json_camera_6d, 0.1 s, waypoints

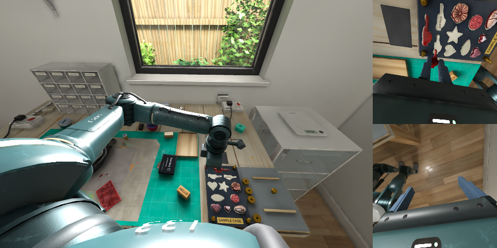R 518 312 148, -1 78 63, 99 11 -12, 110. L 93 171 525, -3 76 65, -17 63 -76, 17. Base. Head 28 40. Camera 548, 0 -77 -64
{"right": {"position": [0.518, 0.312, 0.148], "rotation": [0.166, -0.618, 0.768, 0.986, 0.110, -0.125], "gripper": 0.110}, "left": {"position": [0.093, 0.171, 0.525], "rotation": [0.985, 0.132, -0.111, -0.170, 0.633, -0.756], "gripper": 0.017}, "base": [0.000, 0.000, 0.000], "head": [0.482, 0.697]}

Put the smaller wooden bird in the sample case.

{"right": {"position": [0.517, 0.312, 0.148], "rotation": [0.166, -0.619, 0.768, 0.986, 0.111, -0.124], "gripper": 0.110}, "left": {"position": [0.165, 0.181, 0.523], "rotation": [0.990, 0.108, -0.095, -0.142, 0.635, -0.759], "gripper": 0.011}, "base": [0.000, 0.000, 0.000], "head": [0.479, 0.697]}
